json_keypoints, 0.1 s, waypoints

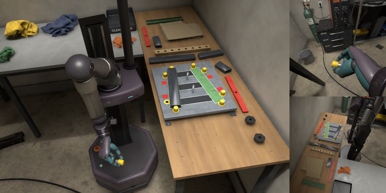R 430 -62 805, 41 50 -76, 77 -64 0, 10, tips 15 30 124, 15 64 125, 6 45 63, -10 43 56, -22 42 51. Base. Camera 1044 -88 1804, -69 20 -70, 33 94 -6
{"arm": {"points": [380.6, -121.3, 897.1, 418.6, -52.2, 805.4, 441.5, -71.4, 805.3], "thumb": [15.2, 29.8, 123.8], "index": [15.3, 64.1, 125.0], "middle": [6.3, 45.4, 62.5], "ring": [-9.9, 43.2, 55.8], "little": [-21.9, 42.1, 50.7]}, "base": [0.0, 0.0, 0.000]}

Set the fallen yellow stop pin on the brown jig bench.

{"arm": {"points": [381.2, -122.0, 932.5, 422.2, -55.3, 840.9, 437.8, -68.0, 840.9], "thumb": [16.4, 43.3, 119.9], "index": [17.3, 51.1, 121.1], "middle": [6.2, 44.7, 63.4], "ring": [-10.0, 43.4, 55.7], "little": [-21.4, 41.6, 51.0]}}
